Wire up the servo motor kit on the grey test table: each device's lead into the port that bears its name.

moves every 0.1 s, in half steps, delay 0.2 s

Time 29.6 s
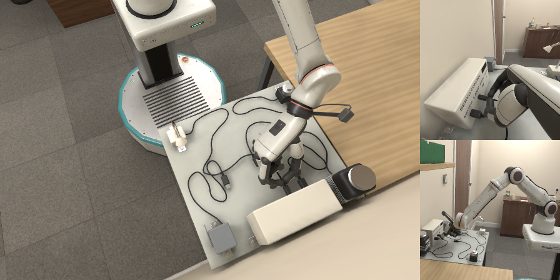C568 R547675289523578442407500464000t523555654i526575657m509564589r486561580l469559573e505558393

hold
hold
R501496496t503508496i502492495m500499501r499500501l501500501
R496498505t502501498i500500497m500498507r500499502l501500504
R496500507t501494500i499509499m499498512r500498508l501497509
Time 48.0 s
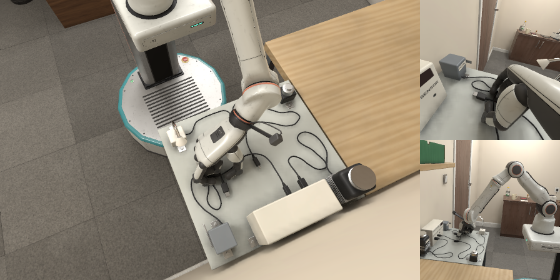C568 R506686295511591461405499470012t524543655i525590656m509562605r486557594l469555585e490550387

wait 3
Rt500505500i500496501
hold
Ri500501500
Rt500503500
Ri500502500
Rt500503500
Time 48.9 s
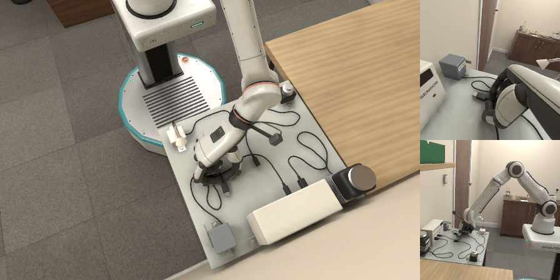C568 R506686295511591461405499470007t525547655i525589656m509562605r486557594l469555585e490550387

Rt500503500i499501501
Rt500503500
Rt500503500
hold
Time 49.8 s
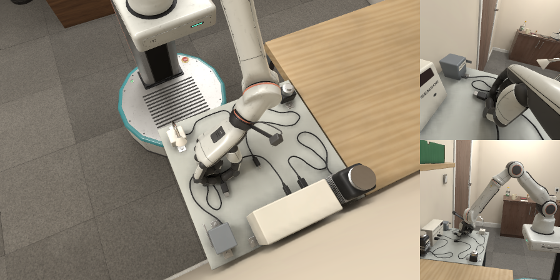C568 R506686294511591461405499470000t525554654i525590655m509562605r486557594l469555585e490550387

hold
Rt500502500
Rt500502500
hold
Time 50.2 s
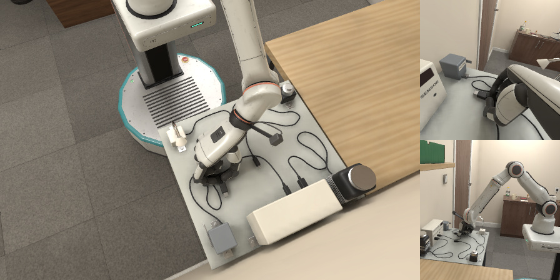C568 R506686294511591461405499470000t525556655i525590656m509562605r486557594l469555585e490550387

Rt500502500
Rt500502500
Rt500502500
Rt500503500
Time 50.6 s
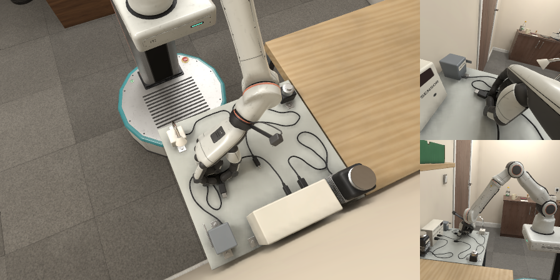C568 R506686294511591461405499470000t525558655i525590655m509562605r486557594l469555585e490550387

hold
Rt500503500
Rt500503500
Rt500501499i500498500m500500499r500500499l501500499
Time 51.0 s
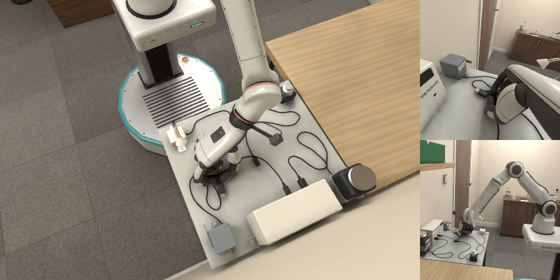C568 R506686294511591461405499470000t525561655i525590656m509562605r486557594l469555585e490550387

Rt500504497i501494499m500500496r500500496l501501496
Rt500507495i501491497m500499495
Rt501506496m500500495r500500496l501501496
Rt500503498i500496499m500500495r500500496l501501496
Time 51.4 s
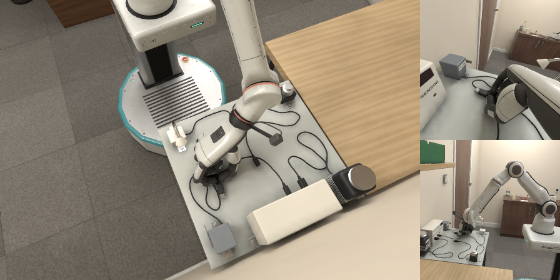C568 R506686294511591461405499470000t525563654i525589655m509562604r486557592l470556584e490550387

Rt500500501i500499500m500500496r500500496
Ri500499501m500501496r500501496l500501497
Rm500501499r499502498l500500499
Rr499501500
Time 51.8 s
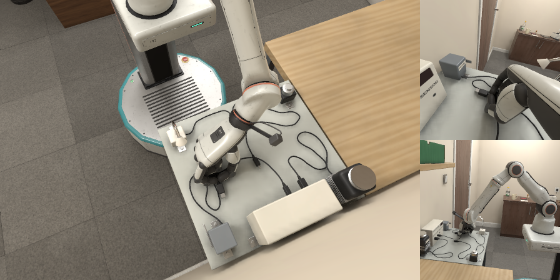C568 R506686295512591461405499470000t525564653i525586655m509561597r486557586l470557578e490550387

Rm500500502l500500501
Rr500500501
Rr500500501l501500501
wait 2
R499490502
R501474503
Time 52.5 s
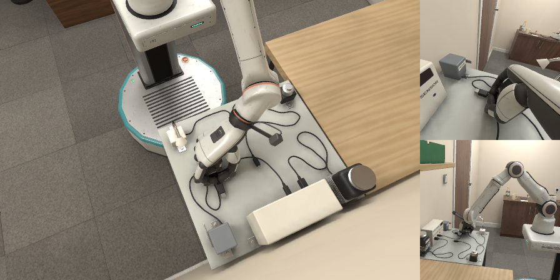C568 R506686295511591461405499470000t525564654i525586655m509562597r486558586l470557578e490550387

R504454501t500502499i500498500
R508444501498498499500i500498499
R530448504t500503499i500497499m500500499r500500499l500500499
R557458506498496499500t500504498m500500498r500501498l500500498
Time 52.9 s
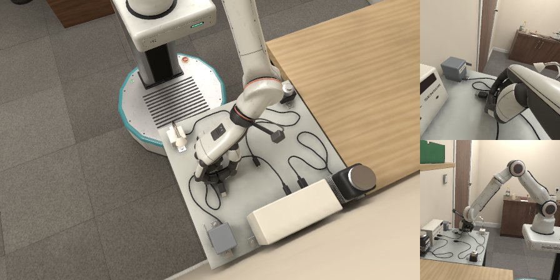C568 R507679295512591461405500470000t525564654i525586656m509562597r486558586l470557578e488545391

R573474507498496499500i501496498m500500497r500501497
R576486506496496499500t501505498i501495498l501501498
R574494506t501505497i501494498m500501498r500501498
R566496503499496497500t501506497m500501498r500501498l500501498
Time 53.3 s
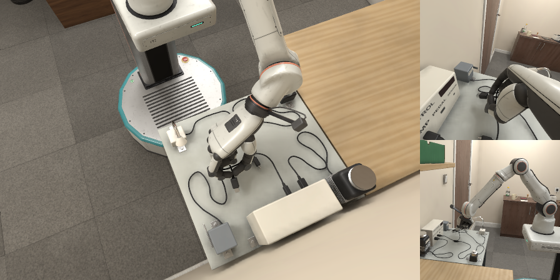C568 R520672296513591460406499467000t525565654i525586656m509562595r486559584l469557576e492546394

R552506494499496497500t501507496i501493497m500501497r500501498
R534514486t501508496i501492497r499501497l500501498
R518518483499498497500m500500498
R508514484m500500498
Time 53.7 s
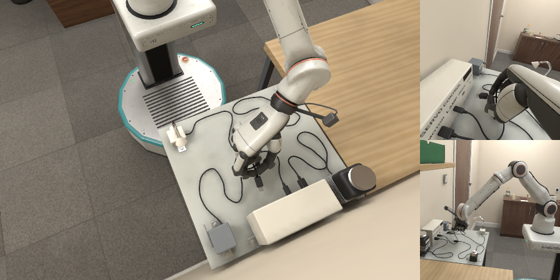C568 R533673295514590459406499465000t525565654i525585656m509563592r486560582l469559574e498551393

R501508492r500501499l500500499
Rr500501499
hold
hold
